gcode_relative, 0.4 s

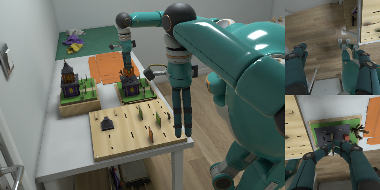R 511 -341 145, 0 -5 -100, 20 -98 5, 0, tips 0 -8 145, 12 8 146, -12 9 146. L 329 308 272, 0 0 -100, 0 -100 0, 126, tips 0 75 145, 12 -74 147, -12 -74 147. Base. Camera 392 857 631, 4 -88 -48, -100 -1 -7

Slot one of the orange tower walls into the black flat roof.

T1 G91 G1 X1.8 Y-4.6 Z-5.4 A0.0 B0.0 C1.8 S0.6
